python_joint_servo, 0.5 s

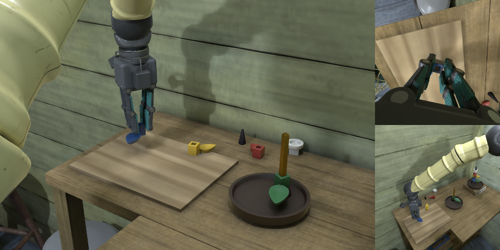R joints 129 -5 30 86 -28 -49 -14, 788 86 878, 1 0 -100, 84 -54 1, 20. Torso joints 550. Camera 13 -518 1331, 77 47 -43, 52 -86 -2
arm.servo_j([2.254, -0.082, 0.532, 1.509, -0.487, -0.853, -0.251])
arm.gripper.move(0.020)
torso.move(0.550)

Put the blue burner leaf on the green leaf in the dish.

arm.servo_j([2.412, -0.007, 0.398, 1.621, -0.342, -0.860, 0.035])
arm.gripper.move(0.012)
